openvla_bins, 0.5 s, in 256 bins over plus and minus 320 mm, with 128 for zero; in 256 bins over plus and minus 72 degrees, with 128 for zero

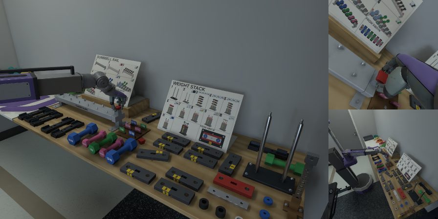R -267 -7 1243, 0 91 42, 56 -34 75, 25, tips 15 27 122, 23 66 123, 6 67 123, -8 29 64, -17 31 56. Base. Camera 630, 2 -91 -41

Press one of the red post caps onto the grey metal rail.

128 127 127 128 128 128 26 127 126 129 128 129 128 128 129 128 128 128 128 128 128 128 128 128 128
